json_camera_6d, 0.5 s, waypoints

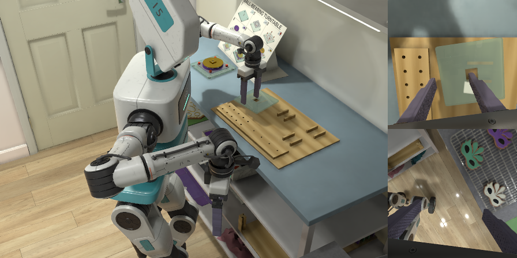R 76 240 1322, 2 79 61, -18 60 -78, 128. L 245 -137 2029, 1 79 61, 77 -40 50, 68. Base. Camera 1194, -2 -79 -61
{"right": {"position": [0.076, 0.240, 1.322], "rotation": [0.983, 0.098, -0.154, -0.182, 0.602, -0.777], "gripper": 0.128}, "left": {"position": [0.245, -0.137, 2.029], "rotation": [-0.642, -0.460, 0.613, 0.767, -0.399, 0.503], "gripper": 0.068}, "base": [0.000, 0.000, 0.000]}

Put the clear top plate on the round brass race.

{"right": {"position": [0.076, 0.240, 1.322], "rotation": [0.983, 0.099, -0.154, -0.182, 0.602, -0.777], "gripper": 0.128}, "left": {"position": [0.246, -0.123, 2.042], "rotation": [-0.642, -0.459, 0.614, 0.766, -0.400, 0.503], "gripper": 0.068}, "base": [0.000, 0.000, 0.000]}
